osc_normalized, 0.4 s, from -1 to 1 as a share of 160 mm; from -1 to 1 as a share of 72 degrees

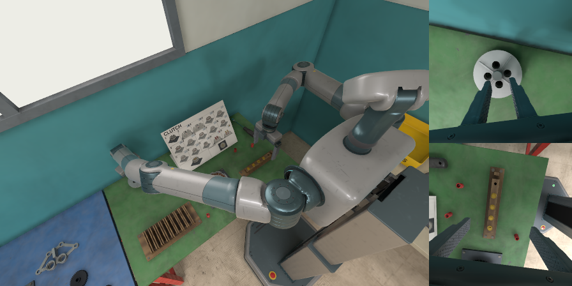R 375 -34 198, 0 0 -100, -100 2 0, 122. L 744 593 67, 9 4 -99, 34 -94 -1, 37. Base. Camera -1 473 1065, 53 -30 -80, -57 -82 -8

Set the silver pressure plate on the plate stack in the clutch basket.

[0.000, 0.000, 0.000, 0.000, 0.000, 0.000, -0.90, 0.059, 0.039, -0.086, 0.022, -0.069, 0.000, 0.43, 0.000, 0.000, 0.000]
